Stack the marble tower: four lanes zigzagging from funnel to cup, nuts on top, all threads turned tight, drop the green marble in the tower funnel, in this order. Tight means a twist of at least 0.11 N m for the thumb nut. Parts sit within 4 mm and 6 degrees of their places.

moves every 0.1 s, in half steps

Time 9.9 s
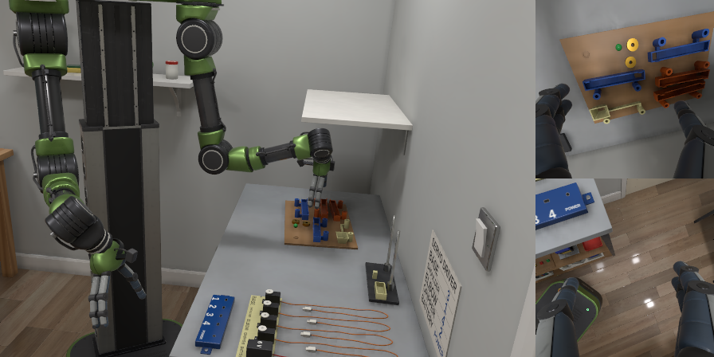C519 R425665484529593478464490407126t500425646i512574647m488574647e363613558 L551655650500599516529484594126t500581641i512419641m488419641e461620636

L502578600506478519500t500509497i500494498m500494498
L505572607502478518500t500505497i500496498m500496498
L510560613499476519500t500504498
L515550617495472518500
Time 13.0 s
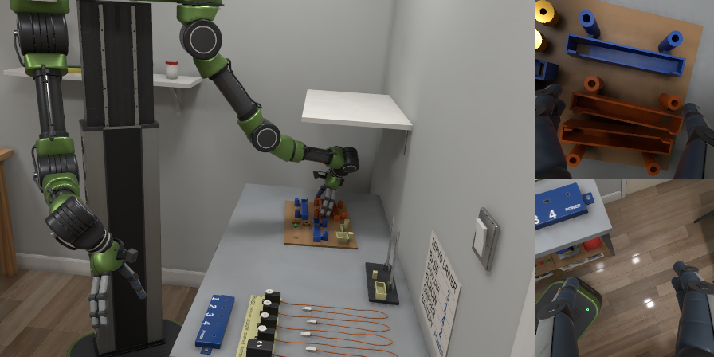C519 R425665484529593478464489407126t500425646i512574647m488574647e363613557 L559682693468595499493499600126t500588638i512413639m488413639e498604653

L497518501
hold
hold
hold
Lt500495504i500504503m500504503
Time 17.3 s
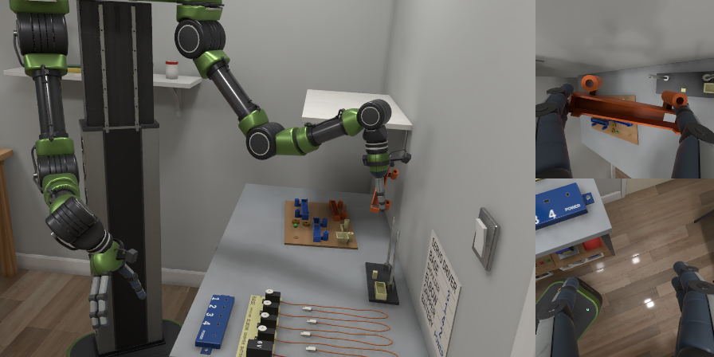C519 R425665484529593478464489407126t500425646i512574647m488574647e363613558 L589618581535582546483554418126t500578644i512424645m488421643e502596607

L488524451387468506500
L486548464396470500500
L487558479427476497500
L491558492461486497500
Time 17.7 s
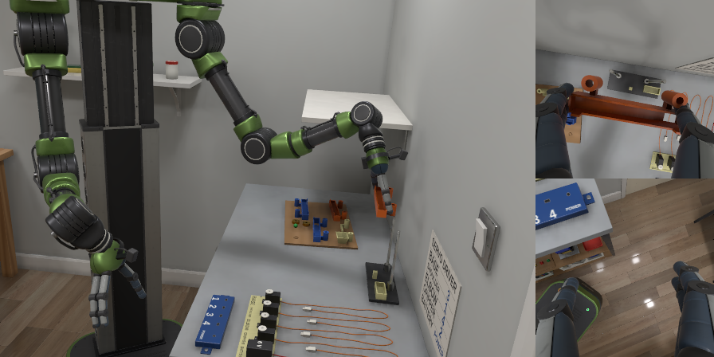C519 R425665485529593478464489407126t500425646i512574647m488574647e363613558 L588626573530595502498503400126t500578644i512424645m488421643e497603618

L496542499
R498500499 L497526501
L499510502498498499500
L496504502
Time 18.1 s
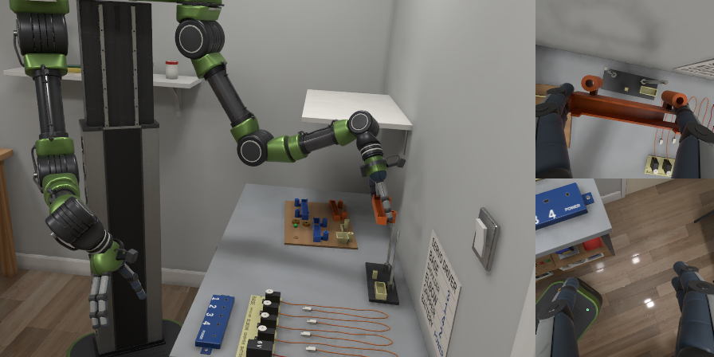C519 R425665484529593478464490407126t500425646i512574647m488574647e363613558 L588631573530595499500499400126t500578644i512424645m488421643e494606620

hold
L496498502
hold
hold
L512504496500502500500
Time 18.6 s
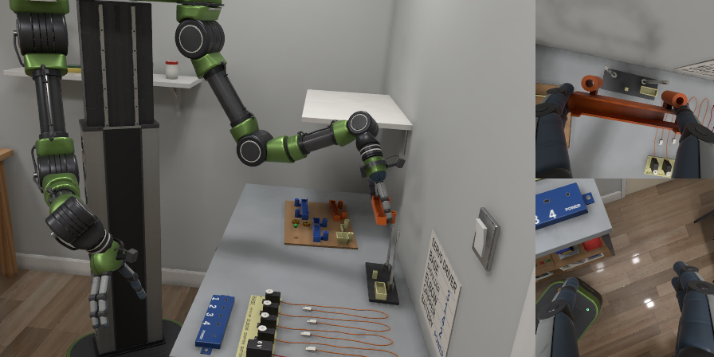C519 R425665484529593478464489407126t500425646i512574647m488574647e363613558 L587631573531595499500499400126t500578644i512424645m488421643e494606620

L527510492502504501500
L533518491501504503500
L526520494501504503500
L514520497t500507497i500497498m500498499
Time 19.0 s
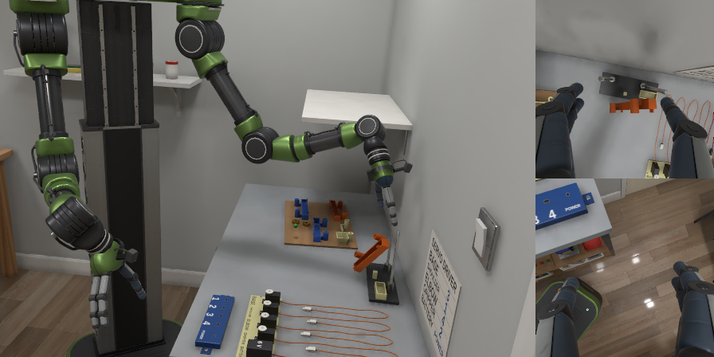C519 R425665484529593478464489407126t500425646i512574647m488574647e363613558 L593634572529596499498500400106t500559650i512436649m488436649e498603619

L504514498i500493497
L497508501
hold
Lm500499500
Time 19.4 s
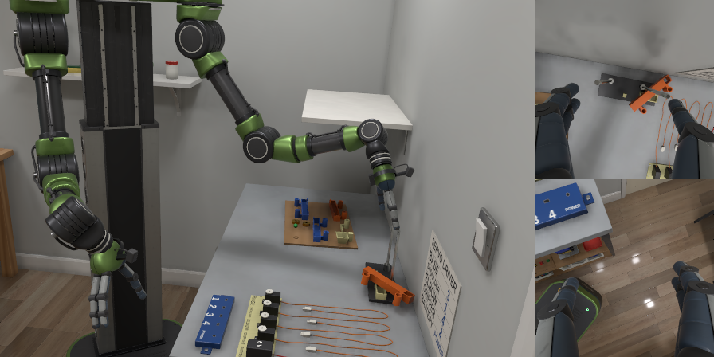C519 R425665484529593478464489407126t500425646i512574647m488574647e363613558 L593637571529596499498500400125t500571646i512430647m488429647e499603619

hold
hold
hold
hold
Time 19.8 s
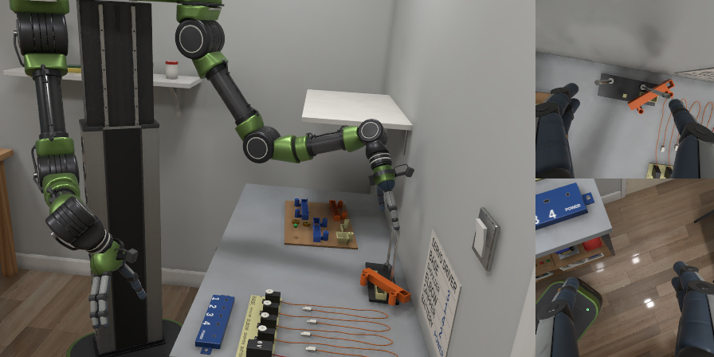C519 R425665484529593478464489407126t500425646i512574647m488574647e363613558 L594637571529596499498500400126t500572646i512430646m488429647e498603619

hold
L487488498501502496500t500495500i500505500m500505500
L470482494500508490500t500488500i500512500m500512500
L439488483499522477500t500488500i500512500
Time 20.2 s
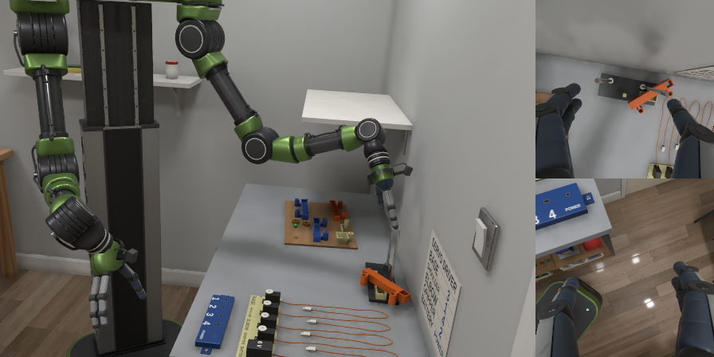C519 R425665484529593478464489407126t500425646i512574647m488574647e363613558 L593636571530595499497500400120t500569646i512432647m488432647e497604619

L414506473496536466500t500489500i500512500m500511500
L412538466491552463500t500489500i500512500m500511500
L427566465490566464500t500489500i500512500m500511500
L459592465491576474500t500489500i500512500m500511500
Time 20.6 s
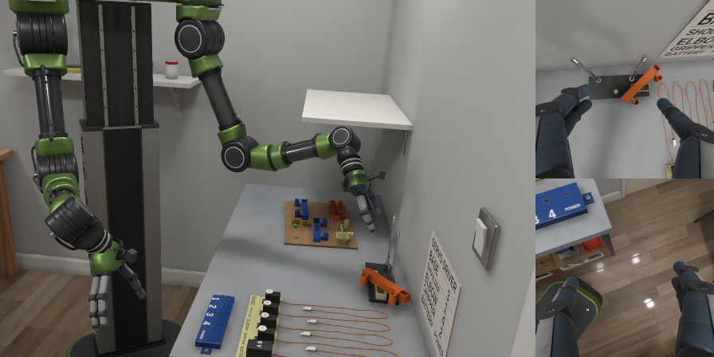C519 R425665484529593478464490407126t500425646i512574647m488574647e363613558 L578640565548586484468500405087t500553646i512450647m488448647e480613624

L487608469493580486500t500489500i500505500m500511500
L512612475495580494500t500496500i500505500m500504500
L522606481497576498500t500496500i500504500m500504500
L516584491497560501500t500497500
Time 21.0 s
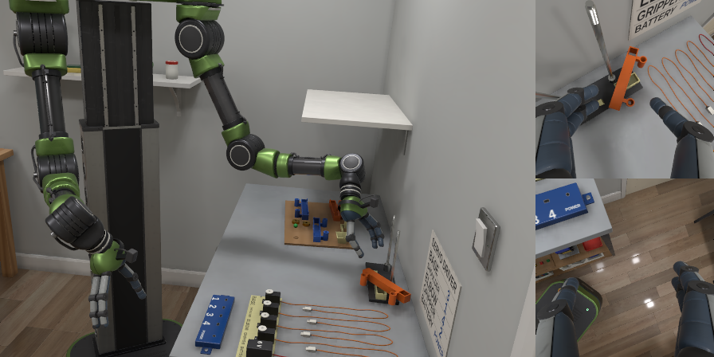C519 R425665484529593478464489407126t500425646i512574647m488574647e363613557 L579660559539582459427501431071t500544646i512457647m488456647e488610624

L505562496497538501500t500491499i500507500m500506499
L497536501498520499500t500498500i500502500m500502500
L496518502t500501500i500499500
Li500498500m500499500
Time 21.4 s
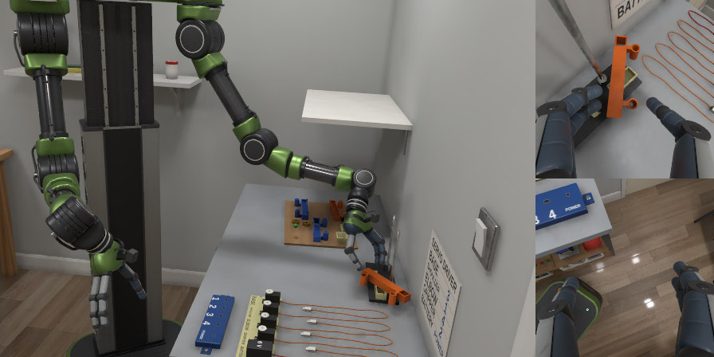C519 R425665484529593478464489407126t500425646i512574647m488574647e363613558 L579669559531582452416500445063t500540646i512461647m488460647e496605622

hold
L500500500
hold
L497498501
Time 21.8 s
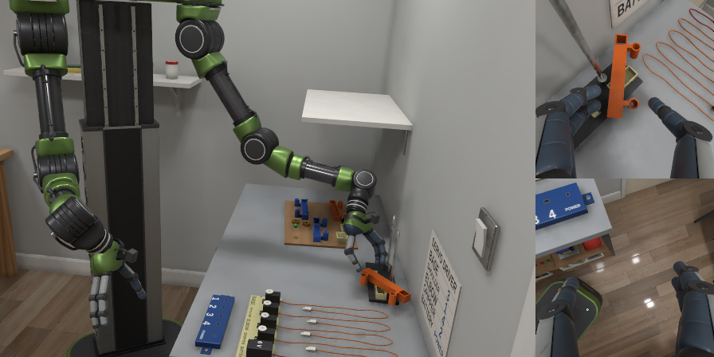C519 R425665484529593478464489407126t500425646i512574647m488574647e363613558 L580670559532582452416500445066t500542646i512460647m488459647e496605622

hold
hold
hold
hold
Rt500498499i500502499m500502499
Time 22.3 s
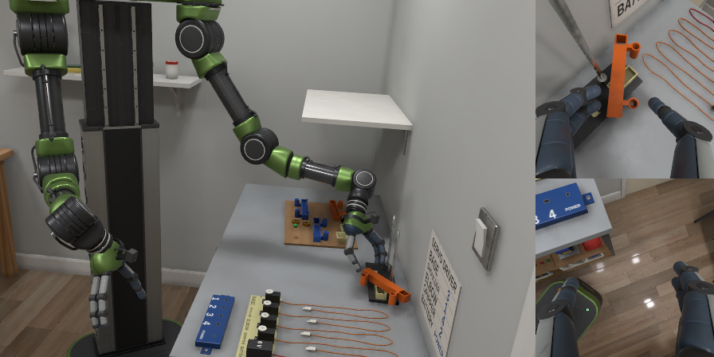C519 R425665484529593478464489407126t500425646i512574647m488574647e363613558 L579670559532582452416500445066t500542646i512460647m488459647e496605622

Rt500491495i500509495m500509495
Rt500481489i500519489m500519489
Rt500476484i500525485m500525485
Rt500480486i500521486m500521486
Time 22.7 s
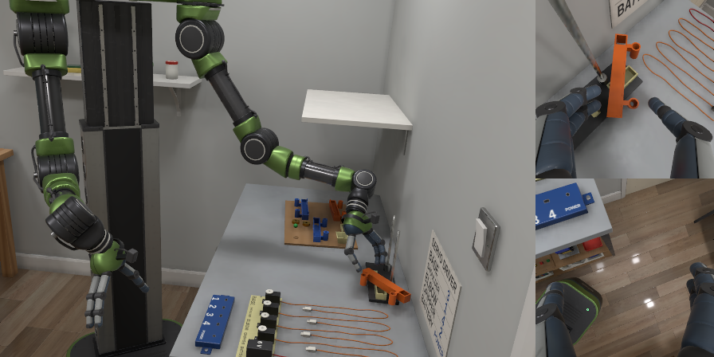C519 R425665484529593478464489407126t500405634i512594635m488594635e363613558 L579669559532582452416500445066t500542646i512460647m488459647e496605622

Rt500488490
Ri500505495m500505495
hold
hold
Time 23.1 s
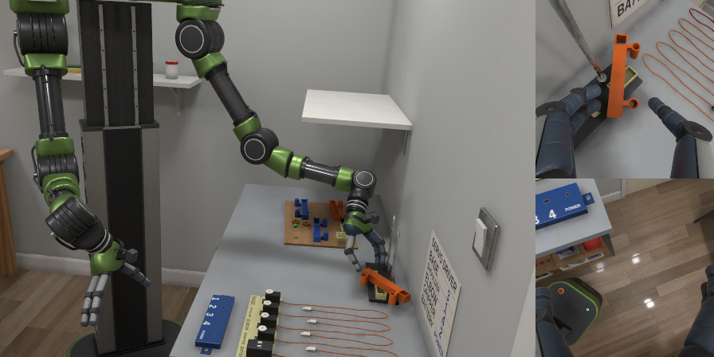C519 R425665484529593478464489407126t500397627i512601629m488601629e363613558 L579670559532582452416500445066t500542646i512460647m488459647e496605622

L497510501
L497524501
L496538502
L496542502500498500500
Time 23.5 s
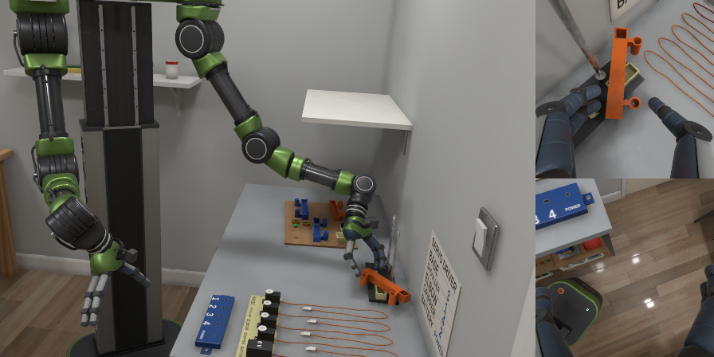C519 R425665484529593478464489407126t500397627i512601629m488601629e363613558 L579673559532582452416500445066t500542646i512460647m488459647e497604622

L496536502
L497524501
L497512501
hold
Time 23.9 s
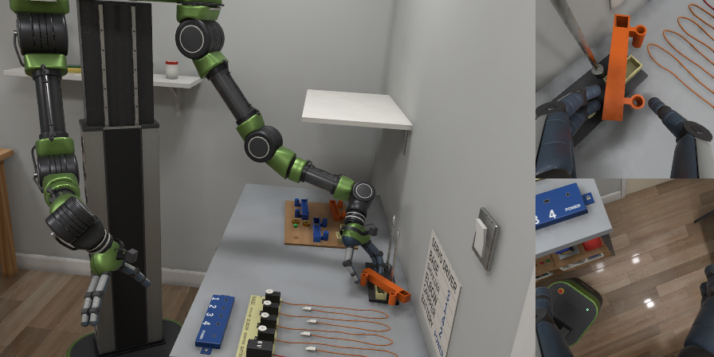C519 R425665484529593478464489407126t500397627i512601629m488601629e363613558 L579679559532582452417500445066t500542646i512460647m488459647e499602621

hold
hold
Rt500509507i500490506m500490506 Lt500492500i500508500m500508500
Rt500513509i500487508m500487508 Lt500488500i500512500m500512500
Rt500512509i500487508m500487508 Lt500488500i500512500m500512500
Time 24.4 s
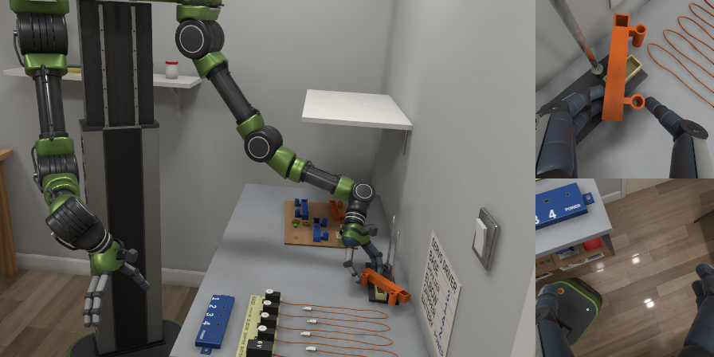C519 R425665484529593478464489407126t500406634i512592635m488592635e363613558 L579679559532582452417500445050t500534646i512467647m488467647e499602621

Rt500499499i500500499m500500499 Lt500498500i500502500m500501500
Rt500506503i500494504m500494504 Lt500495498i500504499m500503499
Rt500504503i500499501m500499501 Lt500489497i500507498m500507498
Rt500510506i500494503m500494503 Lt500486497i500510498m500510498
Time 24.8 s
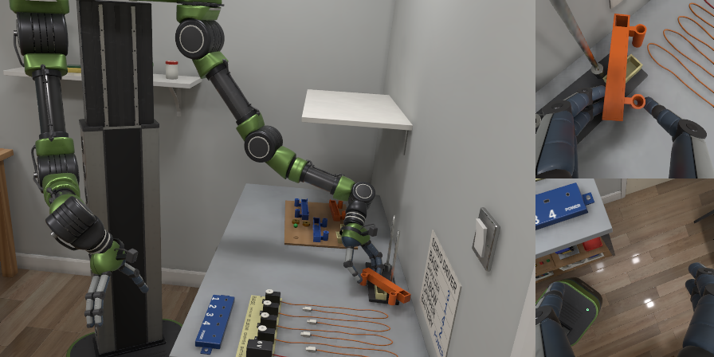C519 R425665484529593478464489407126t500411637i512588638m488588638e363613558 L579679559532582452417500445048t500532645i512468647m488468646e499602621

Rt500512506i500493503m500493503 Lt500488497i500510498
Rt500499500i500500501m500500501 L497486501t500487497i500511498m500511498
Rt500496498i500502500m500502500 L499470502
L487450501493498507500i500512498
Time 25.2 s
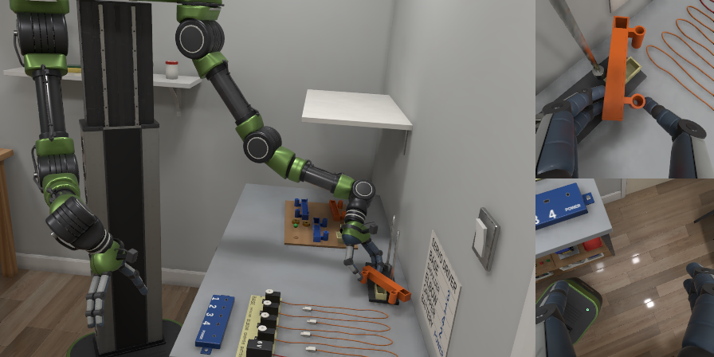C519 R425665484529593478464489407126t500413639i512586639m488586639e363613558 L579676559532582452417500445047t500532645i512468647m488468646e499603621

L468438500483494522500
L444432501475486541500
L423432499472480556500
R504494508502502497500 L407434498473476569500
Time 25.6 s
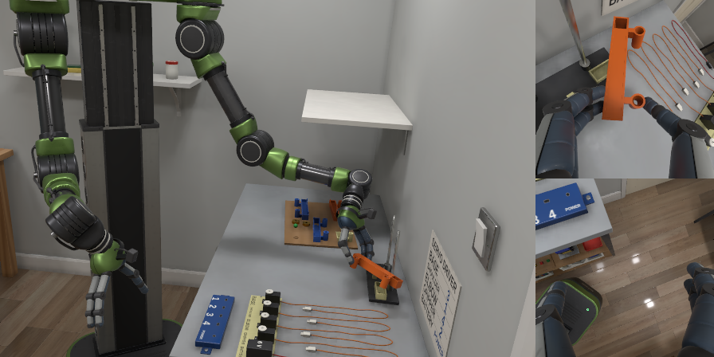C519 R425665484529593478464490407126t500412638i512587639m488587639e363613558 L569665558516581443426471439047t500532645i512468647m488468646e493607625

R517488521506502492500 L399434499478476575500
R537478542510506482500 L397436502485476579500
R555468564512508475500 L395438506490480583500
R569460580517510468500 L395442508496484584500
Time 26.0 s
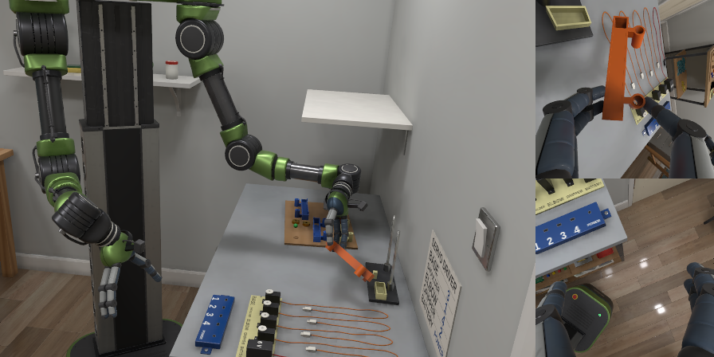C519 R433661492538591482460499408126t500412638i512587639m488587639e363615561 L551654558486576437458437434047t500532645i512468647m488468646e484612628

R574452587518508464500 L398446511503488584500
R577450589519508462500 L406452511509492583500
R579448587517510461500 L412460508514494582500
R580448588520510460500 L419466508514494582500
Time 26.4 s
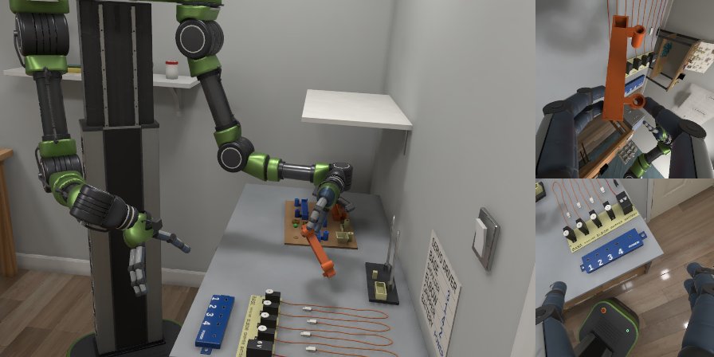C519 R447652508557581489456518412126t500412638i512587639m488587639e360617569 L534646560453564439497430428047t500532645i512468647m488468646e478615630

R581450587521508461500 L421470509514492582500
R584452586526508462500 L423472510511490583500
R586456583531508465500 L423476510509488583500
R588458584533508469500 L422478508504486583500
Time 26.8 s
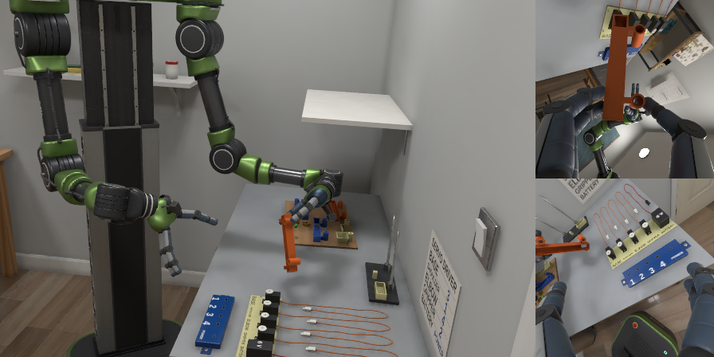C519 R461644521571570496457538418126t500412638i512587639m488587639e359619575 L521642562432542440530441425047t500532645i512468647m488468646e471617632

R588462584535508470500 L419480508500482582500
R587468586534508472500 L419482508490480578500
R585476585532508474500 L421486507482476573500
R575486575529508476500 L431490506477476559500
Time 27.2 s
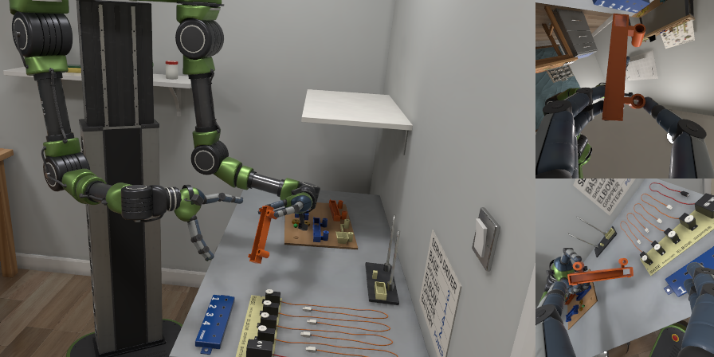C519 R478638536582557505462561430126t500412638i512587639m488587639e361619578 L508638563428505430563461432047t500532645i512468647m488468646e456620636

R559496559522508481500 L448494506476480542500
R536500539513506487500 L468496505483484525500
R518502520506502492500 L484498502
hold
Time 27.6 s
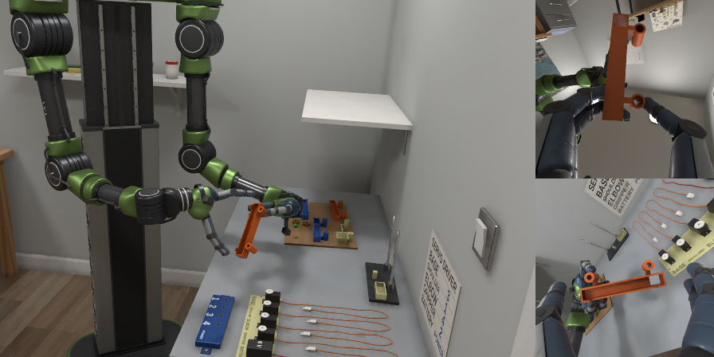C519 R486637545587549508465571439126t500412638i512587639m488587639e362619580 L501636563437484424576469444047t500532645i512468647m488468646e445621639

R499500502 L497498501497500501500
hold
R496498502500500500500
L497498501500500500500
hold
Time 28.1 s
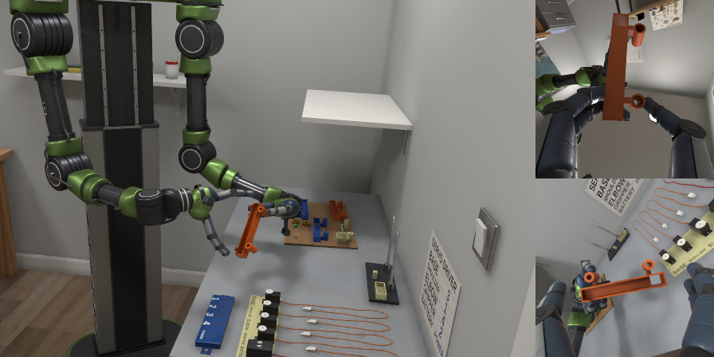C519 R486637545587549508466571439126t500412638i512587639m488587639e362619580 L501636563437483424576468444047t500532645i512468647m488468646e445621639

R502504504
R512514511502500501500
R523526520503500502500
R531534526503500502500
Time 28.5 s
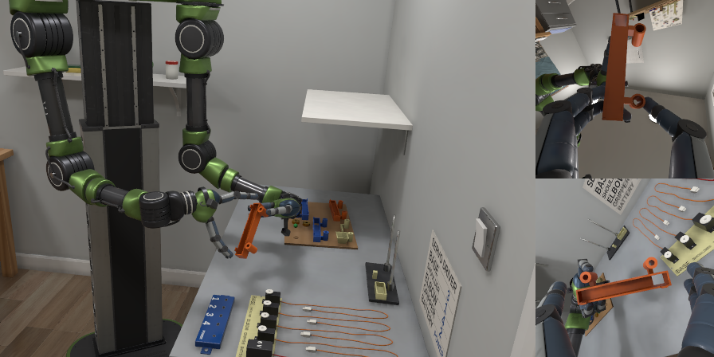C519 R489641547586549509465572439126t500412638i512587639m488587639e363619579 L501636563437483424576468444047t500532645i512468647m488468646e445621639

R531534526
R524528521
R514520515
hold
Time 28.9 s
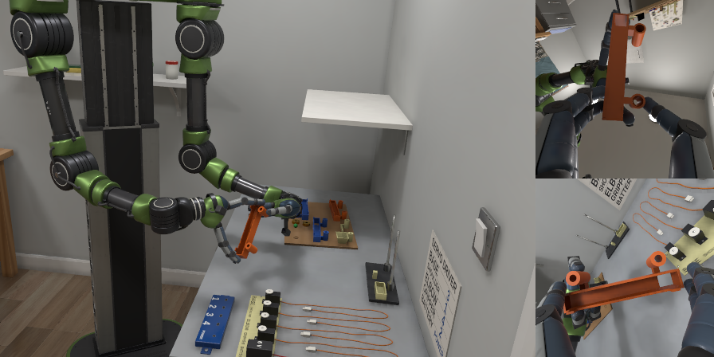C519 R494646550586550509465572440126t500412638i512587639m488587639e366618579 L501636563437483424576468444047t500532645i512468647m488468646e445621639

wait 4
R496498502
R496496502
hold
hold
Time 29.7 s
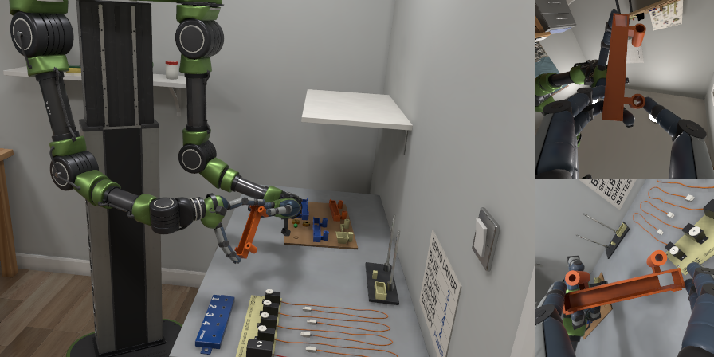C519 R494645550586550509465572440126t500412638i512587639m488587639e366618579 L501636563437483424576468444047t500532645i512468647m488468646e445621639

hold
Rt500505503i500495503m500495503
Rt500513508i500487508m500487508
hold
Rt500512505i500488505m500501499
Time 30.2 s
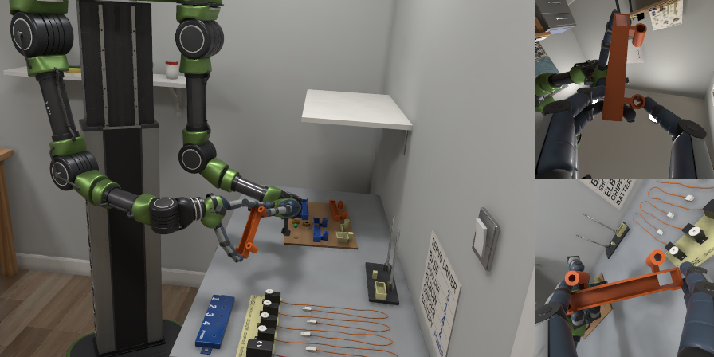C519 R494645550586550509465572440126t500420643i512578645m488582643e366618579 L501636563437483424576468444047t500532645i512468647m488468646e445621639

Rt500505501i500498500m500493502
Rt500513504i500492502m500486505
Rt500520506i500484505m500478508
hold
Rt500526508i500479507m500475509
hold
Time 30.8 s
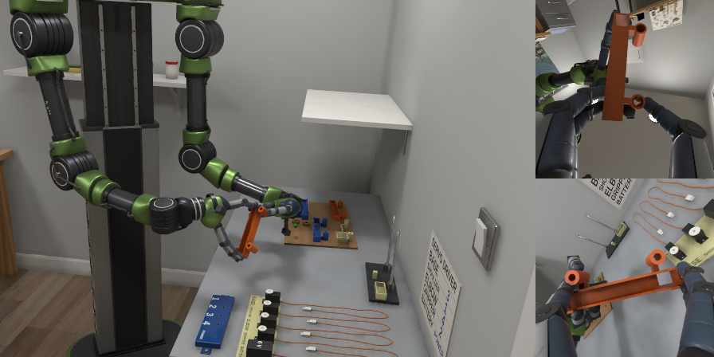C519 R494645550586550509465572440126t500422643i512576645m488580643e366618579 L501636563437483424576468444047t500532645i512468647m488468646e445621639

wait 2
Lt500491499i500509498m500508499
Lt500497500i500503500m500503500
Lt500501500i500499500m500499500
Lt500502500i500497500m500498500
Lt500503500i500496500m500496500
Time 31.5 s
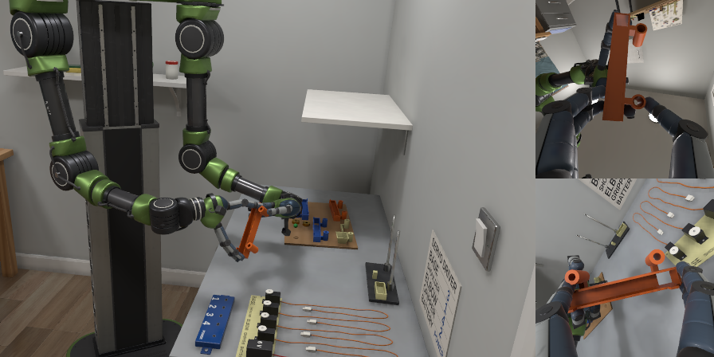C519 R494645550586550509465572440126t500422643i512576645m488580643e366618579 L501636563437483424576468444050t500534645i512467647m488467646e445621639

Lt500504500i500495500m500495500
Lt500513500i500489500m500488500
Lt500519500i500482500m500481500
Lt500525500i500476500m500476500
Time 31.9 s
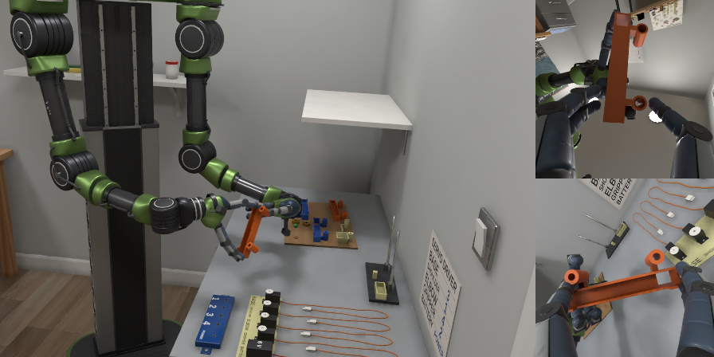C519 R494645550586550509465572440126t500422643i512575645m488579644e366618579 L501636563437483424576468444066t500542645i512459647m488459647e445621639

Lt500525500i500475500m500473500
Lt500527497i500476498m500476498
Lt500527491i500473491m500473491
Lt500519492
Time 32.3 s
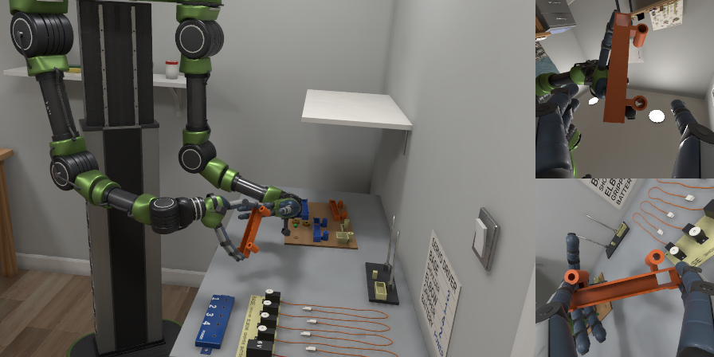C519 R494645550586550509465572440126t500422643i512575645m488579644e366618579 L501636563437483424576468444126t500578643i512426645m488425645e445621639

Li500487493
hold
Lm500498499
hold
L498500503
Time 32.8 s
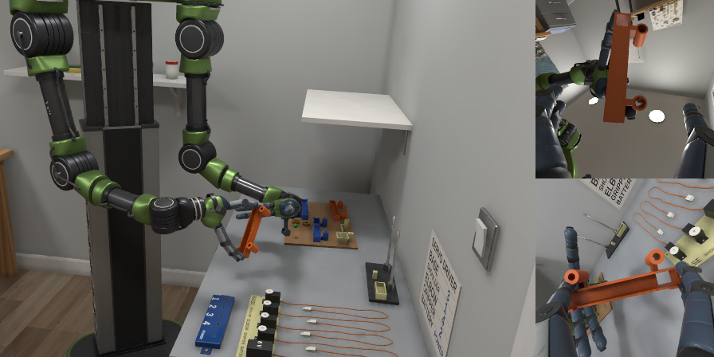C519 R494645550586550509465572440126t500422643i512575645m488579644e366618579 L501636563437483424576468444126t500588638i512414639m488413638e445621639

L499500504
L503500507
L505500511
L512502518
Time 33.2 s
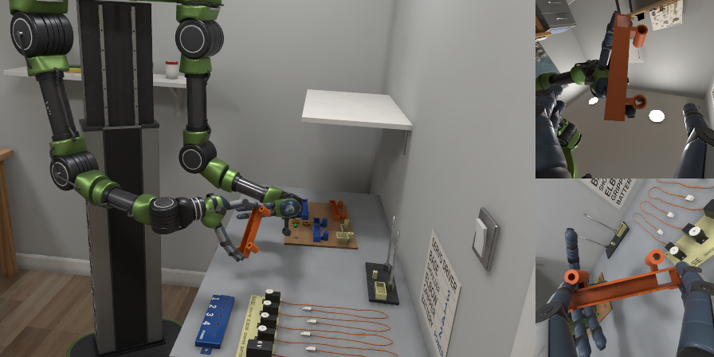C519 R494645550586550509465572440126t500422643i512575645m488579644e366618579 L502637564437483424577469444126t500588638i512414638m488413638e446621639

L518504527
Rt500526508i500482506 L527506535
L531508543501500498500
L532506549508502491500
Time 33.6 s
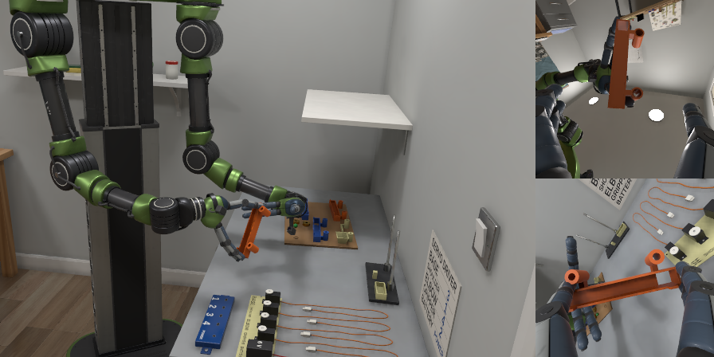C519 R494645550586550509465572440126t500423644i512576646m488579644e366618579 L506638569437483424577468444126t500588638i512413638m488413638e449621638

L533506554520504482500
L536504568534502465500
R498500503499500502500 L541504586541500450500
R501504513495504511500 L547502602540496440500
